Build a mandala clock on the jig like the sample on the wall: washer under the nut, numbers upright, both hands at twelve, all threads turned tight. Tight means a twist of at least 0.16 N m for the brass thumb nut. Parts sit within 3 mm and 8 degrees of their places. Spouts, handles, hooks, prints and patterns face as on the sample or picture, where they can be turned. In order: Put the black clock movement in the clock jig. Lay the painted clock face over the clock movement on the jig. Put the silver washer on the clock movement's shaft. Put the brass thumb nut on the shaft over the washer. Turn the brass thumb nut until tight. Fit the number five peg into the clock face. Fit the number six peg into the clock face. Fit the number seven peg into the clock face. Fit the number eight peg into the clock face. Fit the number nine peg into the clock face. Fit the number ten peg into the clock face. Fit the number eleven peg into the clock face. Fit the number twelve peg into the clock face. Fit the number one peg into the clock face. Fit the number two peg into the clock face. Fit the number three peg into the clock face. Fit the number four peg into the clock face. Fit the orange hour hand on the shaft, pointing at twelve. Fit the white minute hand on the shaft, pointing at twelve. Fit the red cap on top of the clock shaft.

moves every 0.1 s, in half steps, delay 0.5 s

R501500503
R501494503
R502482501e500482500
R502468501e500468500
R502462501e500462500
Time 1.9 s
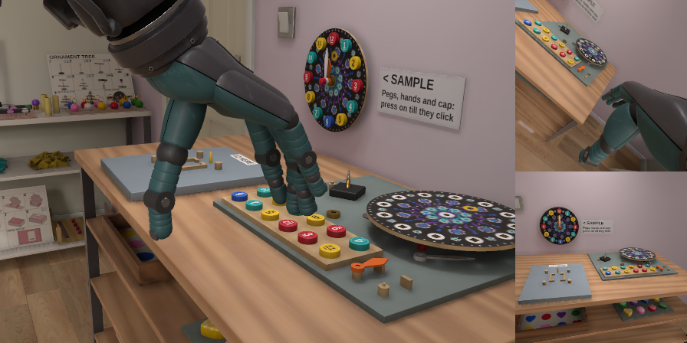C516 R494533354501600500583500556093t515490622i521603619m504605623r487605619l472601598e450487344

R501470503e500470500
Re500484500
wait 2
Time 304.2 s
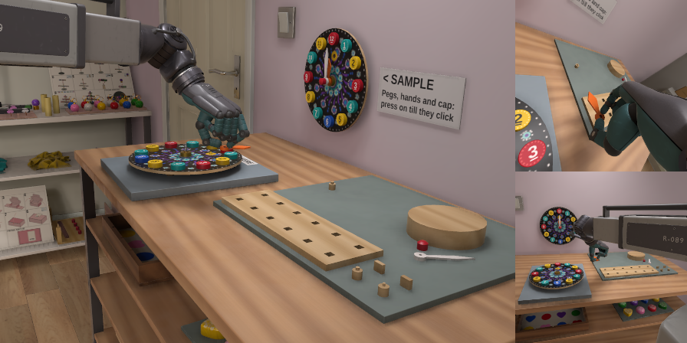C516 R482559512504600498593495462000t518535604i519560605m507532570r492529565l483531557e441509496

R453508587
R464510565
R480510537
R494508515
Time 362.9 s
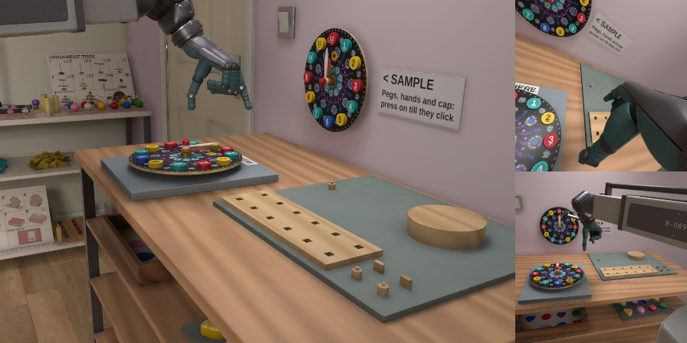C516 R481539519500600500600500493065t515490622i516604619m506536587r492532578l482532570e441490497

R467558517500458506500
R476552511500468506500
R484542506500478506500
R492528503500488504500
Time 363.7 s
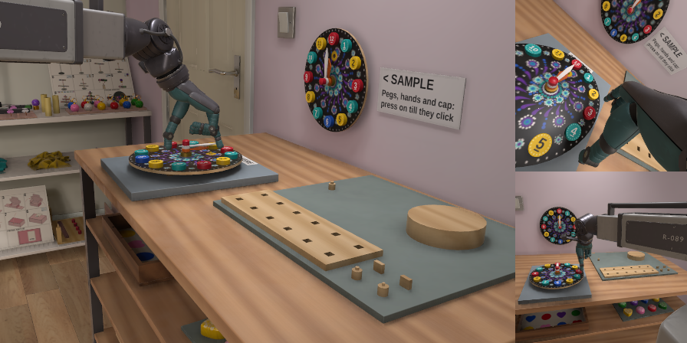C516 R467562526491599495588510546065t515490622i515604618m506536587r492532578l482532570e436507491

hold
hold
hold
hold
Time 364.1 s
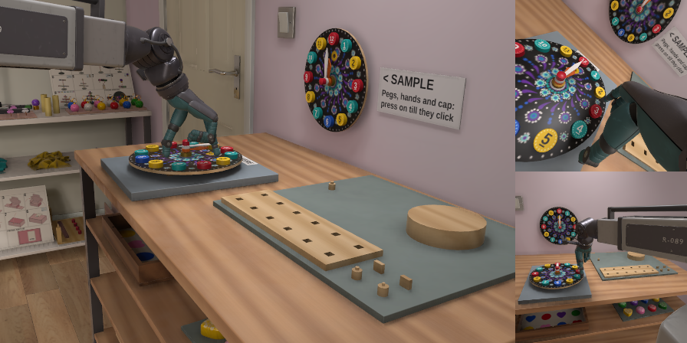C516 R467564526491599495587511548065t515490622i515604618m506536587r492532578l482532570e436509491

R501504498
R501510498
R503516499
R503518499
R503518499
R503516499
R503512499
R501508498
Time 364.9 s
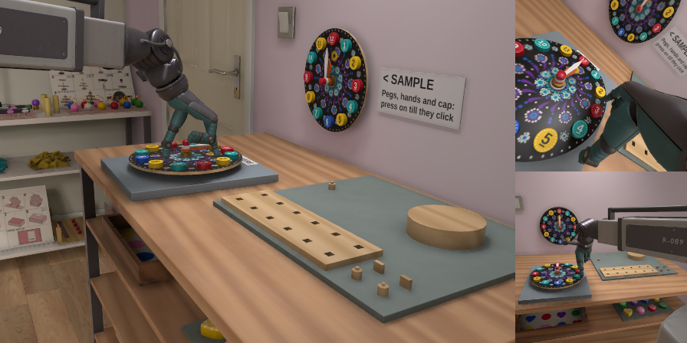C516 R467565526491599495587510548065t515490622i515604618m506536587r492532578l482532570e436510491

hold
R498502499
R495500496
R493500495
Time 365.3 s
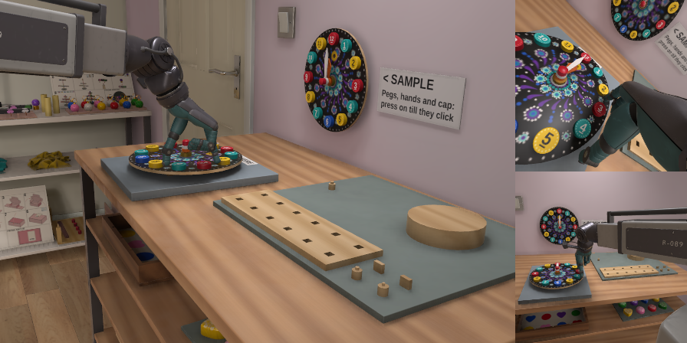C516 R467569526491599495587510548065t515490622i515604618m506536587r492532578l482532570e436513491

R495500496
R497500497
hold
hold
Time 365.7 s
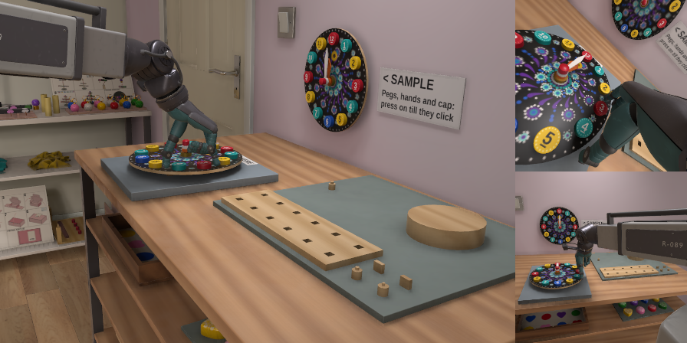C516 R466570526491599495587510548065t515490622i515604618m506536587r492532578l482532570e436514491

Ri501499500
hold
hold
hold
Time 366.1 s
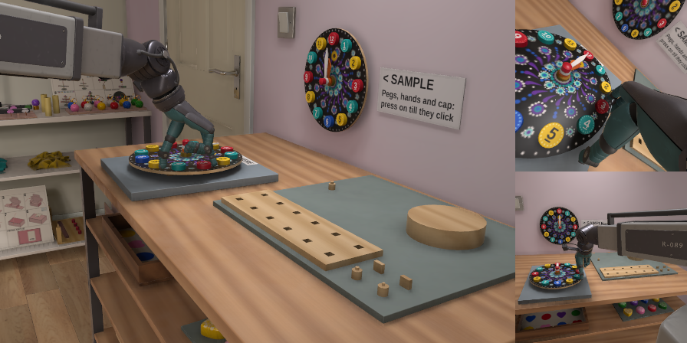C516 R465570525491599495587510548066t515490622i515604618m506536587r492532578l482532570e434514490

hold
hold
hold
hold
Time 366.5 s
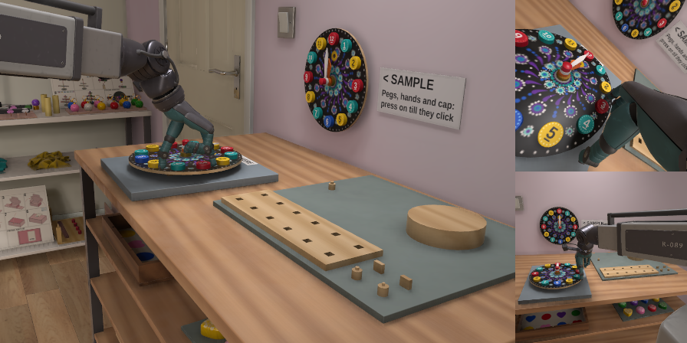C516 R465570525491599495587510548065t515490622i516603618m506536587r492532578l482532570e434514490

Ri500499500
hold
Ri499497501
Ri499496501
Ri500494502
Ri500494502
Ri500493502
R501500498i500492502
hold
Ri501492502
Ri501491502
hold
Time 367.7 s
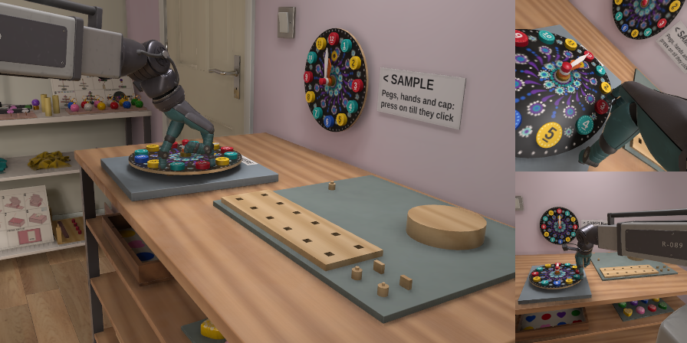C516 R465570525491599495587510548063t515490622i516599620m506536587r492532578l482532570e434514490

Ri500491502
Ri500490502
hold
hold
Ri501491502
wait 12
R501500498
R504498500
R506488500
R508476501
R510460496
R515446489
R529436477i499509498
R541426469i499512497
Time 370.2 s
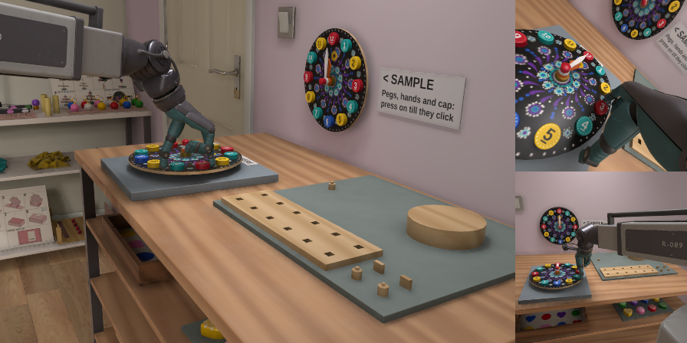C516 R466570525491599495587510548062t515490622i516597620m506536587r492532578l482532570e435514490

R545422465i499512497
R543424464
R536440472
R528456479
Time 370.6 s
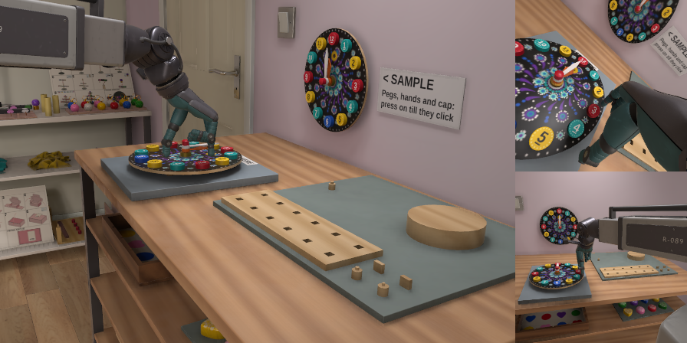C516 R467562525491599495587510548059t515490622i516590622m506536587r492532578l482532570e436508489

R515478489
R507492494
hold
hold
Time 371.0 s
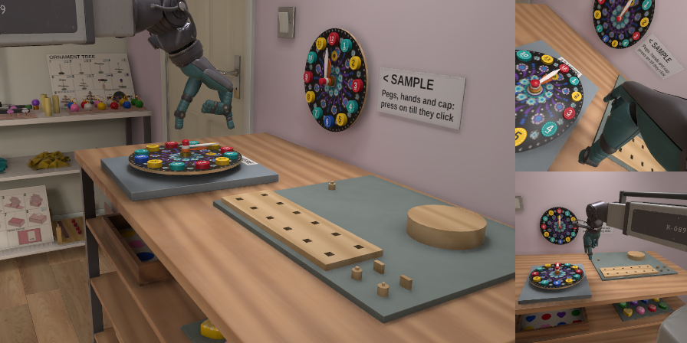C516 R476546518491599495587510548065t515490622i515603619m506536587r492532578l482532570e443494484

hold
hold
hold
Ri501500500
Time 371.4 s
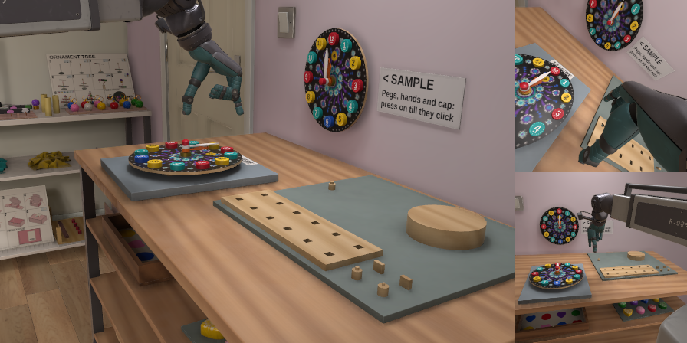C516 R479540515491599495587510548065t515490622i515604618m506536587r492532578l482532570e446489481

Ri503500500m500506511
Ri505500501m499520527
Ri506500501m499547534
Ri506500501m500556525
Rm502547511
Rm502528501
hold
Rm500505499
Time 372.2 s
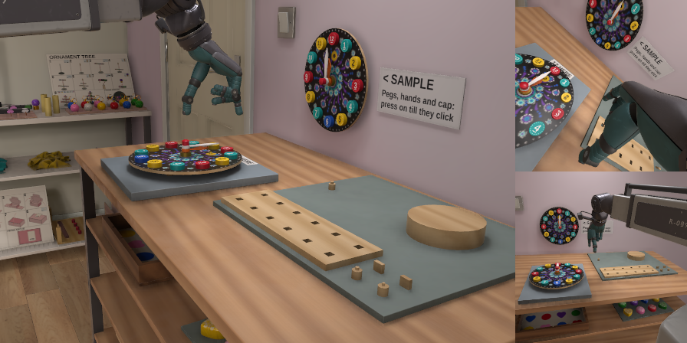C516 R479540515491599495587510548071t515490622i519604619m505547606r492532578l482532570e446490481

R500502504500506500500t500503500i500497501m500497500
R495506511501514498500t500505500i500496502
R487514521500530496500t500505500m500496500
R476524531499550491500t500504500i500496501m500496500
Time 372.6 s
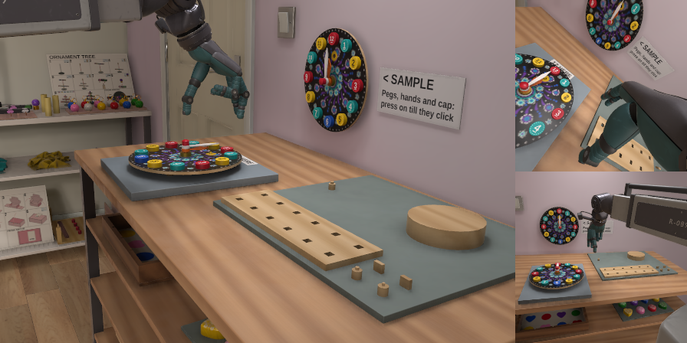C516 R479540515491599495587510548093t515490622i524603619m506602624r492532578l482532570e446490481

R470532541498564488500t500504500i500496501m500496500
R467536547498570488500t500504500m500496500
R468540551496574488500m500497500
R468544551494578489500t500502500
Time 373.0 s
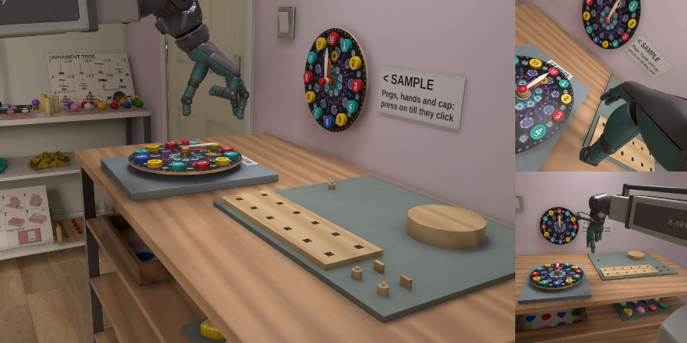C516 R478542517492600496592509537091t515494622i524600620m506601623r492532578l482532570e443491485

R469546548493576491500i500498501
R471546544492572492500
R476542536494560493500
R485538526495542496500
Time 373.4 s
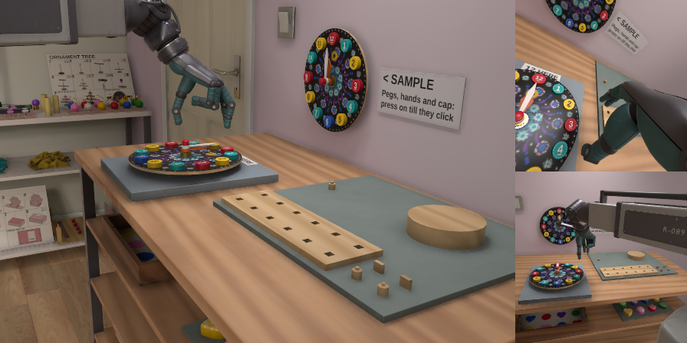C516 R471549527498600497599501488083t515499622i524596621m506596623r492532578l482532570e432499505

R492528514496524498500
R498518506497510501500
R502508501
hold
